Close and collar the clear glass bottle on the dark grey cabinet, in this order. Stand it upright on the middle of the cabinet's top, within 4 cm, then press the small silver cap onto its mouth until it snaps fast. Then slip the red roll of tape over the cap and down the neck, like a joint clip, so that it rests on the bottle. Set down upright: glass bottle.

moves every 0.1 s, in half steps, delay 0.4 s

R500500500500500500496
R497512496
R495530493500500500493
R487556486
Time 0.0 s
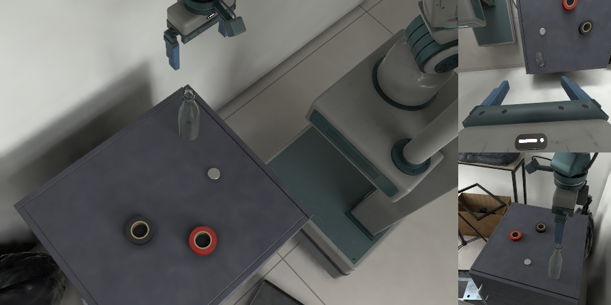C566 R503674379499600500425499434110e589597389

R482580479500500500493
R481588477
R486584482
R492566489500500500500
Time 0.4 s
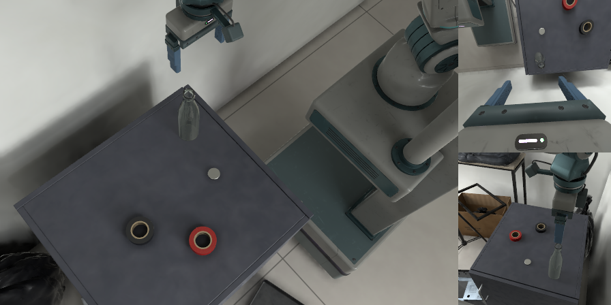C566 R502680378499600500425499434099e587598388

R497548494
R500526498
R500510500500500500497
hold
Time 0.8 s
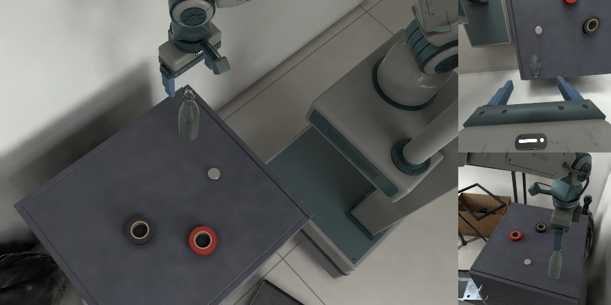C566 R499697374500600500425500434092e579603386

hold
hold
hold
R500514500
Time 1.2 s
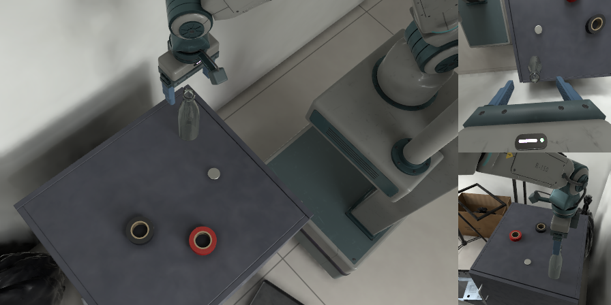C566 R499700374500600500425500434089e577604385

R500530500
R500544502
R500548502
R500542502
R500530500
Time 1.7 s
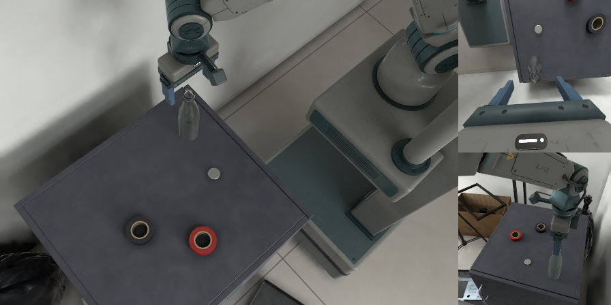C566 R498703373500600500425500434089e576605385

R502516500
hold
hold
hold
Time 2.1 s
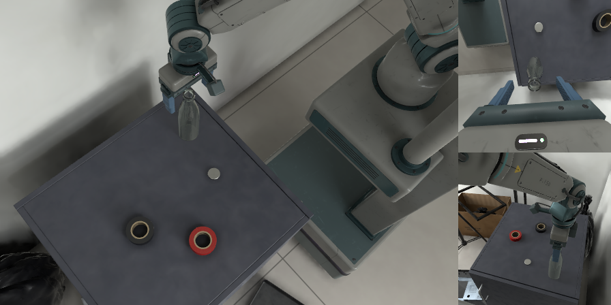C566 R498712374500600500425500434089e573608384

R500498500500500500460
R500500500500500500460
R500500500500500500460
R500500500500500500460
R500498500500500500466
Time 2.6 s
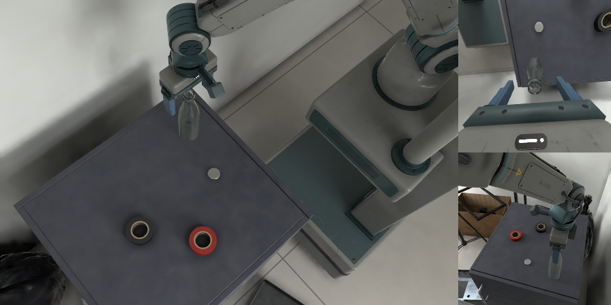C566 R498712374500600500425500434074e573608384

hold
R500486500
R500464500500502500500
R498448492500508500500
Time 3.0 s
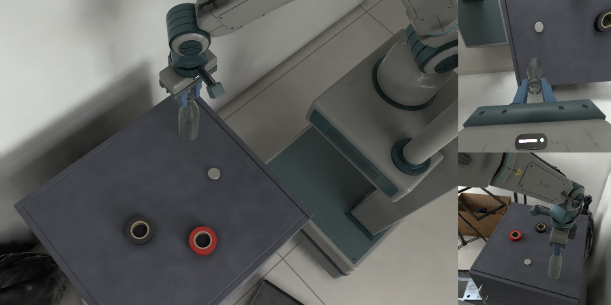C566 R498712374500600500425500434026e573608384

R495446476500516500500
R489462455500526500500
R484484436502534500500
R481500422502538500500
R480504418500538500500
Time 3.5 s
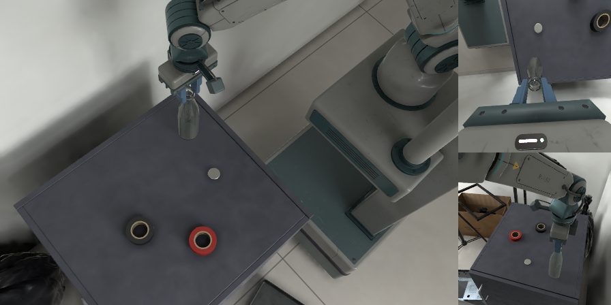C566 R498705373500600500422500437027e576606384

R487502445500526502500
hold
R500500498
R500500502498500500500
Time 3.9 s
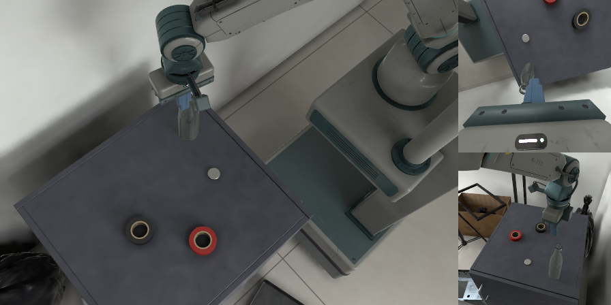C566 R495702359501600500410501457000e573610376

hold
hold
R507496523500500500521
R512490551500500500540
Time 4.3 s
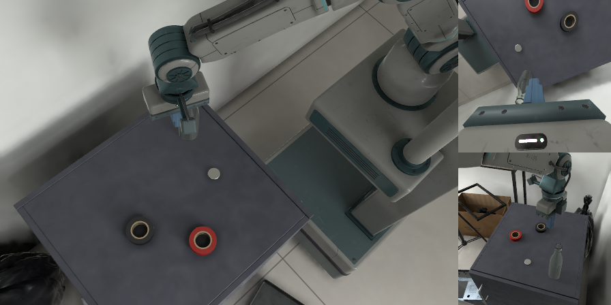C566 R494702354500600500406500465000e573610374

R519486578500500500540
R521486586500500500540
R518490570500500500540
R511496549500500500518
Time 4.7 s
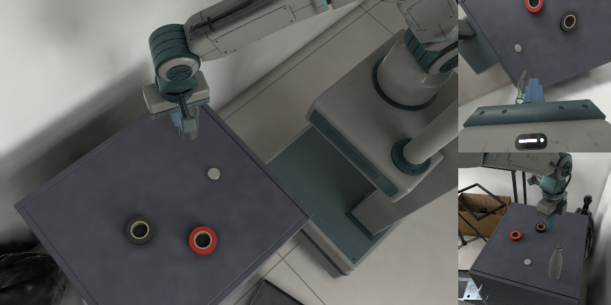C566 R494702357500600500406500465018e574609377

R507500523
R502500508
hold
hold
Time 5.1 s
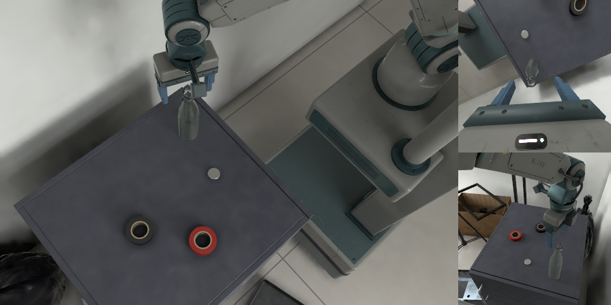C566 R498699372499600500406499465090e578604383

R500518502
R500534502
R500548500
R502550500
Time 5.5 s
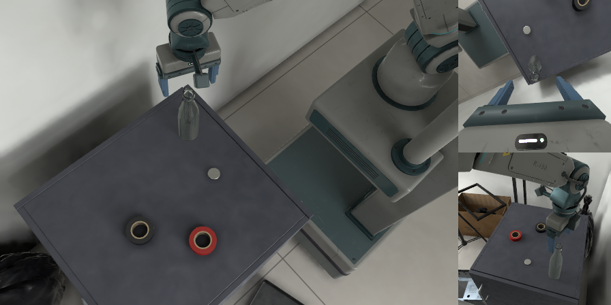C566 R498699374500600500406500465090e578604383

R502544500
R500532502
R500518502
R500506500
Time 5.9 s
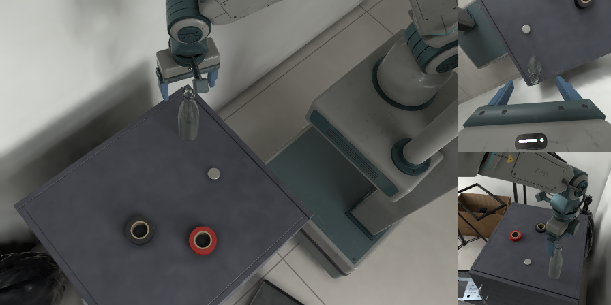C566 R498707374500600500406500465090e575607383

hold
hold
R500500500500500500460
R500500500500500500460
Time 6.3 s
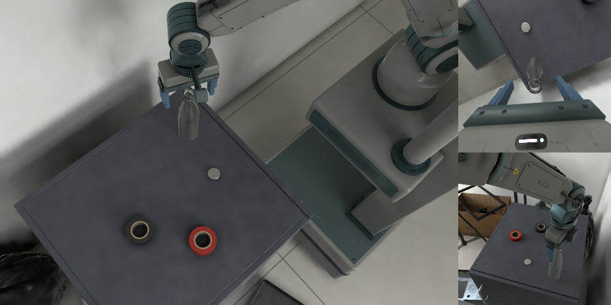C566 R498712374500600500406500465090e573608382

R500500500500500500460
R500500500500500500460
R502500502500500500461
hold
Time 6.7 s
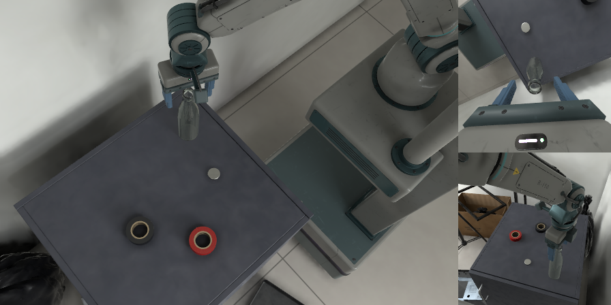C566 R498712374500600500406500465050e573608382

R500496500
R500480500
R499460496500504500500
R493446477500510500500
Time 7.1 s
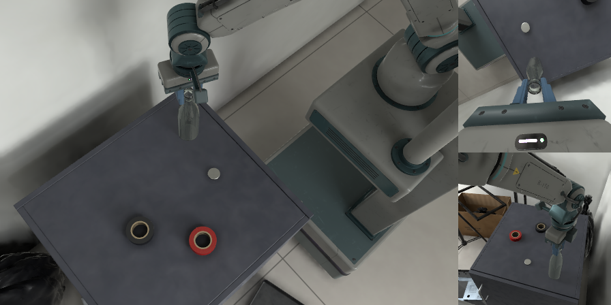C566 R498712374500600500406500465026e573608382

R489446451500518500500
R481466424500524500500
R478490406500528502500
R476504397500530500500
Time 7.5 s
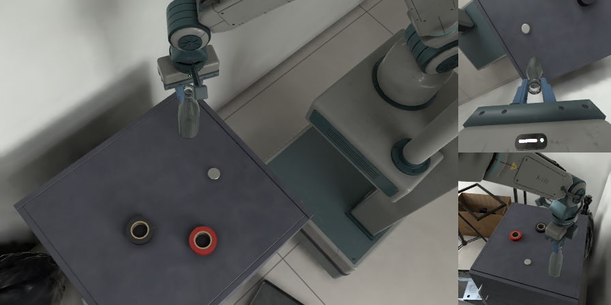C566 R498706373500600500405500468026e575606382

R476506395500530500500
R476504397500530502500
R476506399500528502500
R477508401500526500500
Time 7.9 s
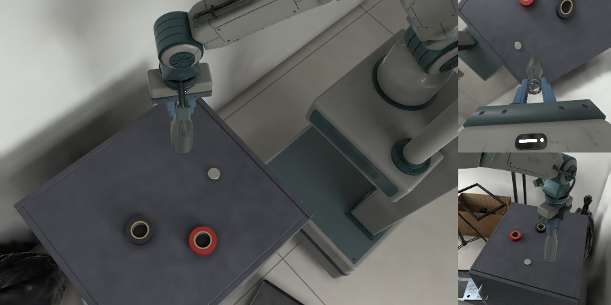C566 R494702355500600500401500486026e573610373

R478512408500524500500
R482518428498524502500
R489524451498524502500
R494528479500518502500
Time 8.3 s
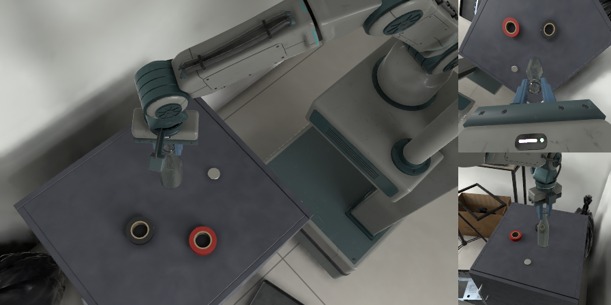C566 R489703334501600500400501507026e568620362

R499528494500510500500
R502524500
R502518502
R502510500
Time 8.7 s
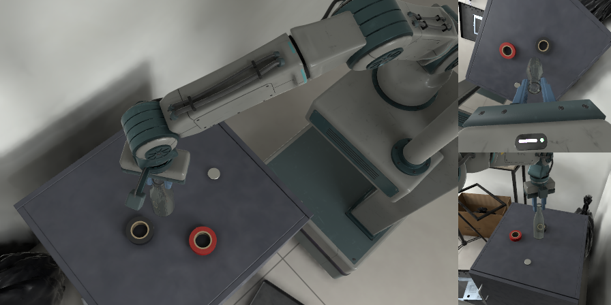C566 R486708323500600500403500522026e565628355

R500502500
hold
hold
R500502500500500500540
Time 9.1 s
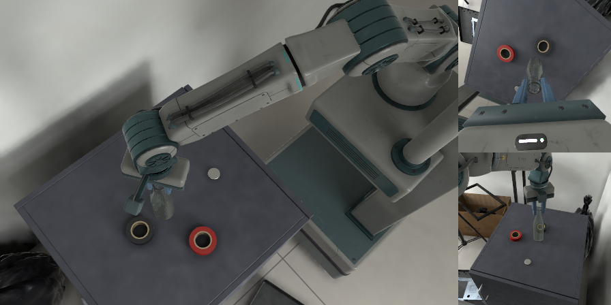C566 R486712322500600500403500524026e564629355

R500502500500500500540
R500502500500500500540
R502500500500500500514
hold
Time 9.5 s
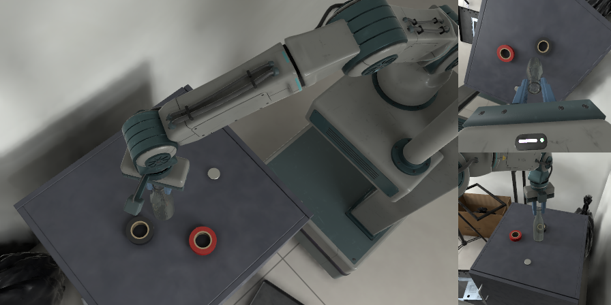C566 R486712323500600500403500524026e564629355

hold
hold
hold
R501476504
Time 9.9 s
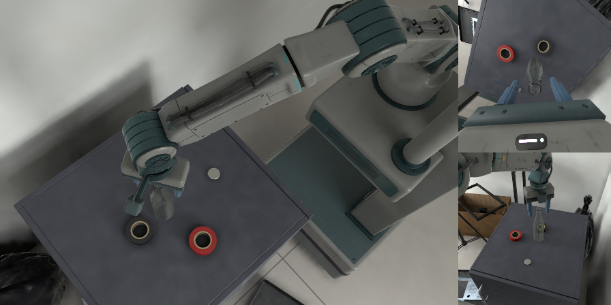C566 R486713322500600500403500524070e564629355

R505460513
R521476547
R539512578
R551538594
R554548591
R558564577
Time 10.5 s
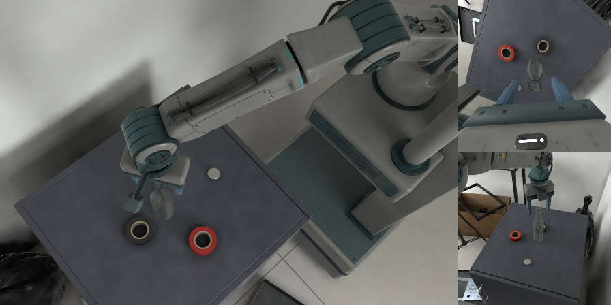C566 R487708324500600500403500524070e566625357

R562574555
R566586528
R564592506
R556592493
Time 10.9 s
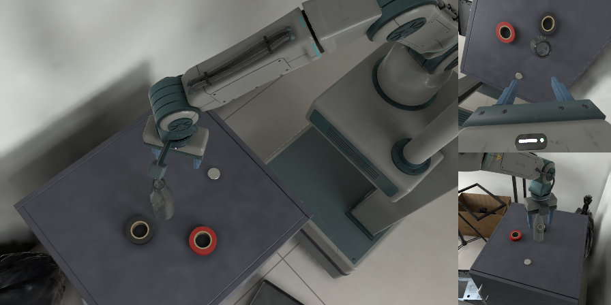C566 R497716342500600500403500524070e572615364

R543584492
R525564493
R512544498
R504522499
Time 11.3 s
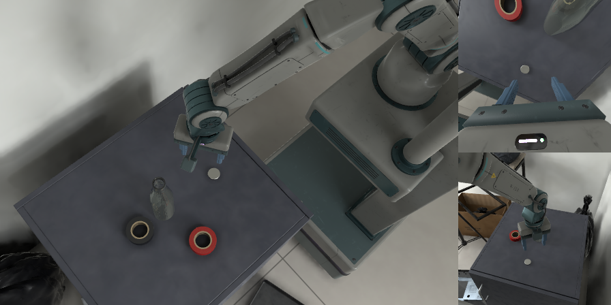C566 R510734347500600500403500524070e572616363

hold
hold
hold
R500516500
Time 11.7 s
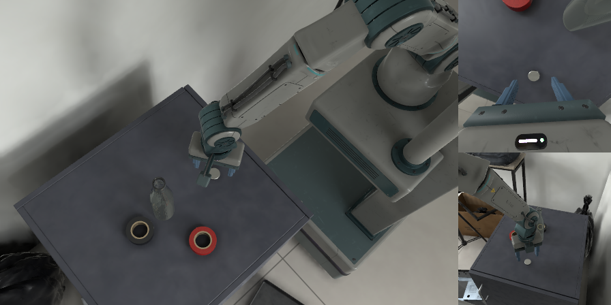C566 R514746346500600500403500524070e569620360

R500534500
R502540500
R502532500
R502516500
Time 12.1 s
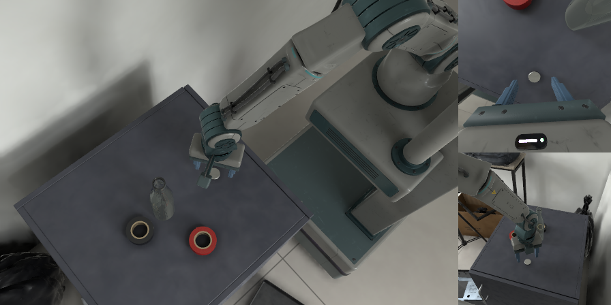C566 R514747345500600500403500524070e568621360

R500506498
hold
hold
R500500500500500500460
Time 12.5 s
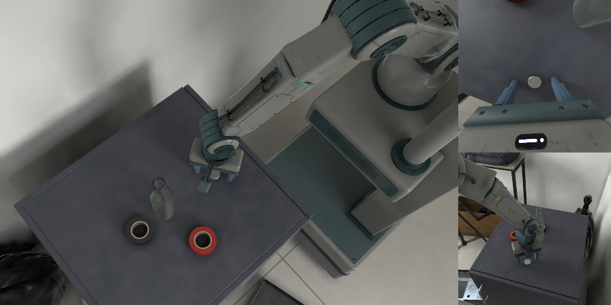C566 R515754345500600500403500524070e565625359

R500500500500500500460
R500500500500500500460
R500500500500500500470
hold
hold
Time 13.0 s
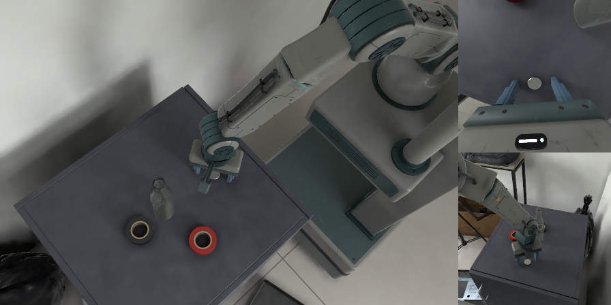C566 R514754345500600500403500524040e565625359

R500496502
R500476502
R500452500
R497420496
R493400493
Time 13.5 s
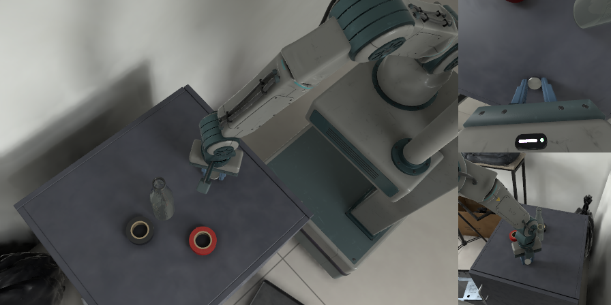C566 R514754345500600500403500524029e565625359

R481390487
R473392479
R466394474500500500500
R464396470
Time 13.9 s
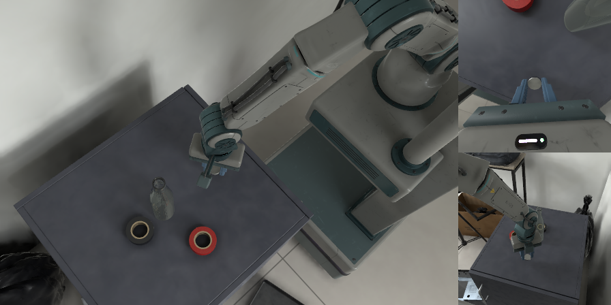C566 R514740345500600500403500524029e572617361

R459398469
R454402464
R445412458
R437428449
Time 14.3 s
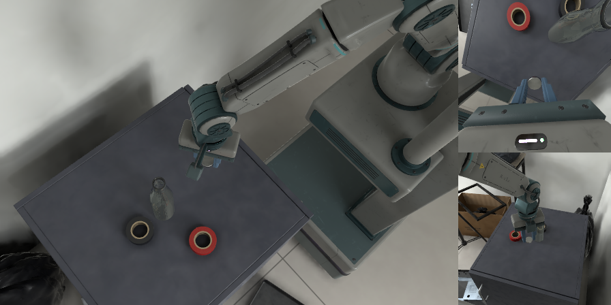C566 R508717340500600500403500524029e578611363

R430458444
R430488444
R447510459
R469518477
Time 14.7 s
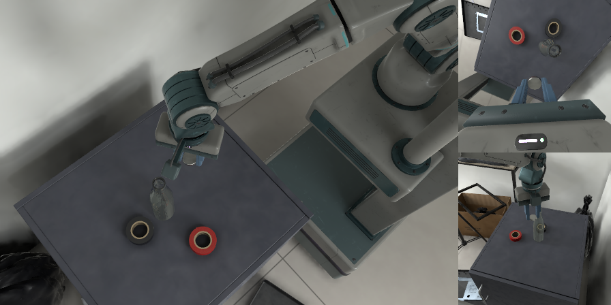C566 R497699331500600500403500524029e575614361

R488512492
hold
hold
R502502500
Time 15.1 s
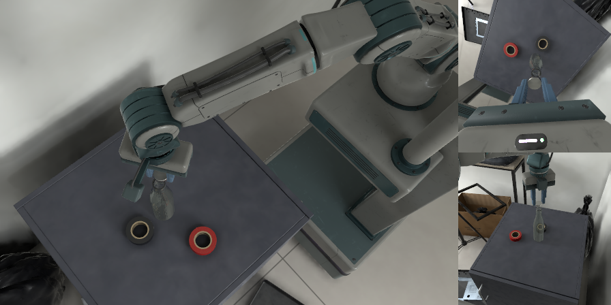C566 R486698323500600500403500524029e566625357

R502504500
R502516498
R500528498
R500532498
R500526500
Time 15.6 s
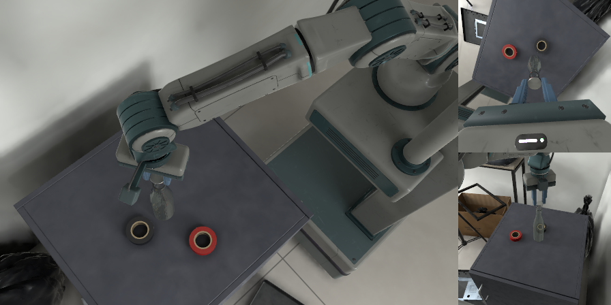C566 R486699323500600500403500524029e566626357

R502520500
R502518500
R500518500
R500522502
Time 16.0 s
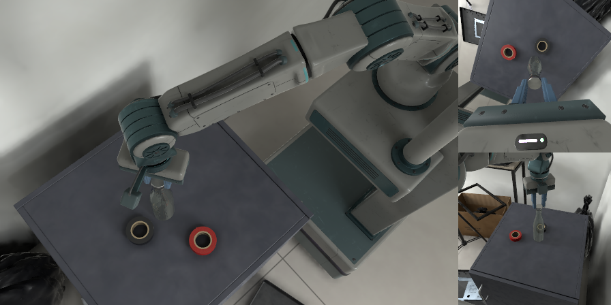C566 R485704322500600500403500524029e565627356

R500522502
hold
hold
hold
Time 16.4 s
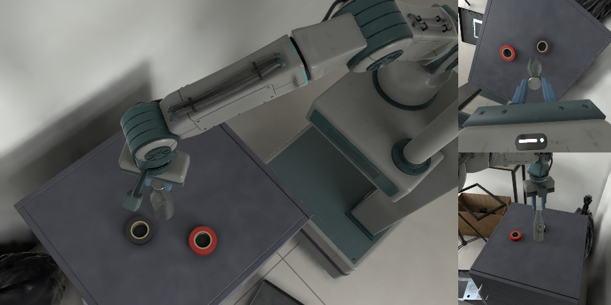C566 R486706322499600500403499524029e565627356

R502510500
R502500500
R500492500
R500486502
R500486502
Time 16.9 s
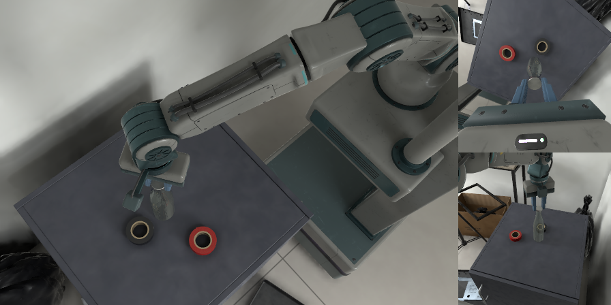C566 R486706322499600499403499524029e565627356

hold
hold
hold
R500504500
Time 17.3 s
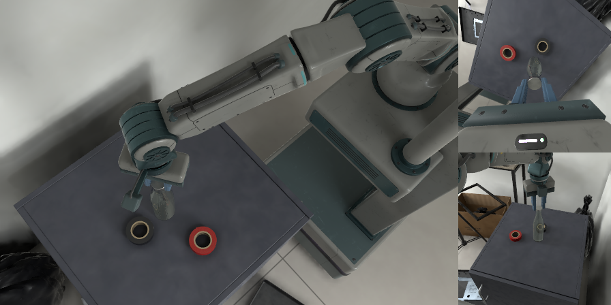C566 R486705322500600500403500524029e565627356

R500510500500500500540
R500510500500500500540
R502504500500500500540
hold
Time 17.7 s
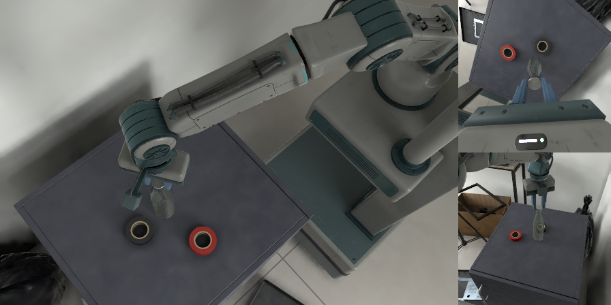C566 R486705322500600500403500524029e565627356

hold
hold
hold
hold
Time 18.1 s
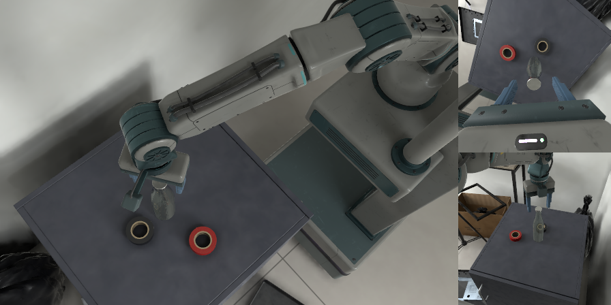C566 R486706322500600500403500524080e565627356

hold
R502480500498502500500
R509462494496506503503
R528454478491516508500
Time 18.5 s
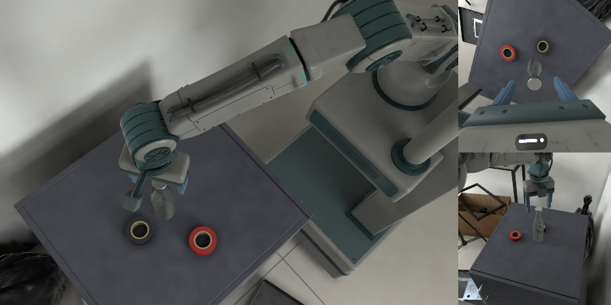C566 R486706322500600500403500524080e565627356

R550464464488524512500
R557474458484530513500
R554482461484530513504
R546498465484530513500
R541514468485530515503
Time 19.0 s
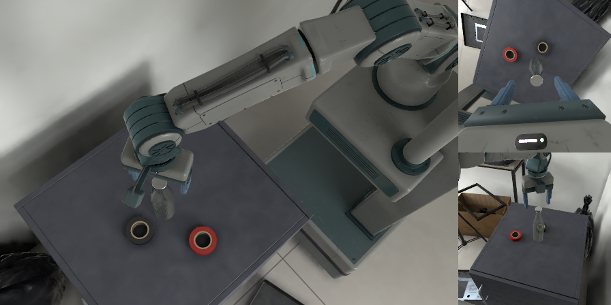C566 R489700319496600496405498531083e572620356

R534534473485532515500
R526550479483532516500
R519566482482530514500
R514578487484530513504e515510471
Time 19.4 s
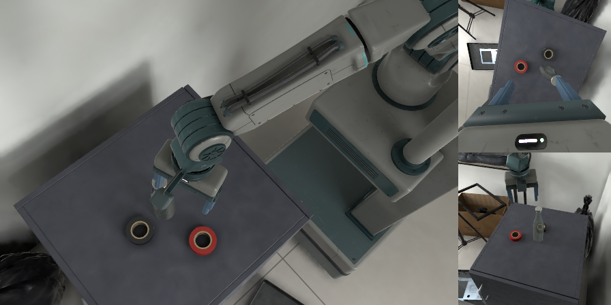C566 R500697311485598487414494551090e584610356

R510584490484530513500e512520457
R510586490485530515500e511526453
R509590492485530515500e503534453
R509596492485528515505e488540458
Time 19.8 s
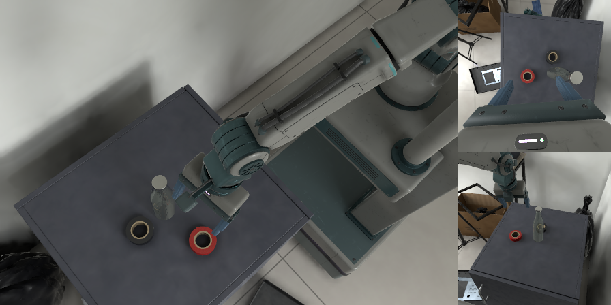C566 R505708307471594480429493570094e589610352

R507592493485528515500
R506580497484528513500
R504558499488522511500
R502536500491514508500e463520511
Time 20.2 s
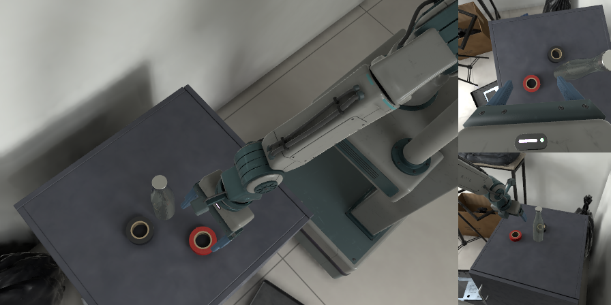C566 R506727304458588478446495584099e589616343

R502518500e477510508
R500506500498502500500e489504506
Re498500502
hold
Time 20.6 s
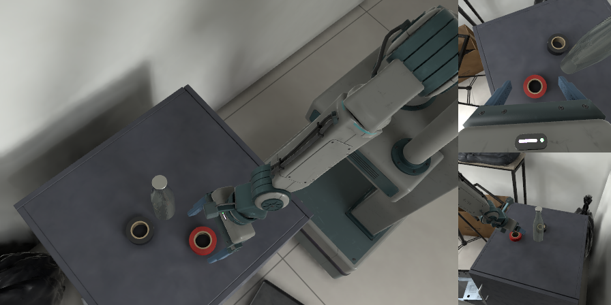C566 R507742304446582478462499592099e581622343

R498500500
R500518500
R500536500
R500544502
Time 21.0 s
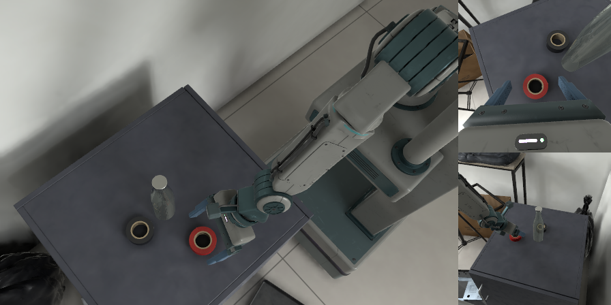C566 R507743303445581478464500593099e580623344

R502536500e470524504
R502520500e481514506
Re491506504
R500500500
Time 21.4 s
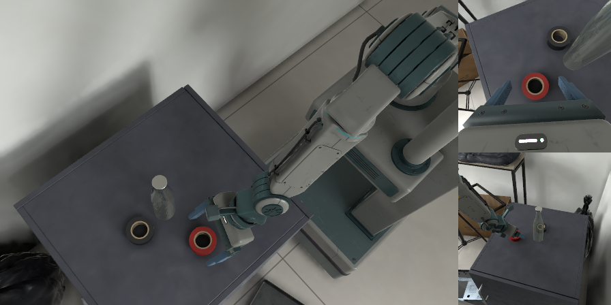C566 R507749304445581478464500593099e575626344

hold
hold
hold
R500500500500500500460
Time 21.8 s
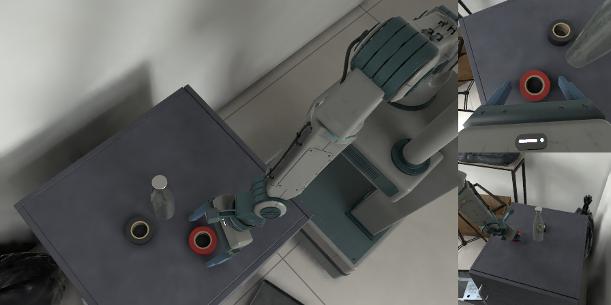C566 R507752304445581478464500593099e573628345

R500500500500500500460
R500500500500500500460
R500498500500500500460
R500498502500500500490
R500498500500500500490
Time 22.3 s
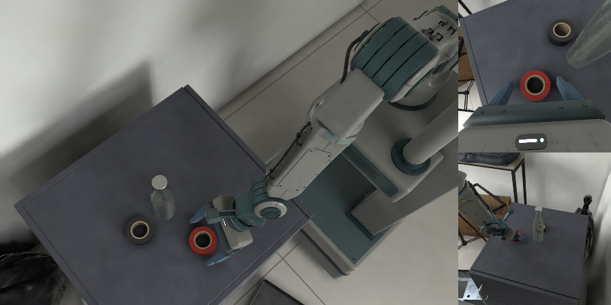C566 R507752303445581478463500593061e573628345

R500488500500500500490
R500468500
R500438502
R499410504500498500500
R497392505500494500500
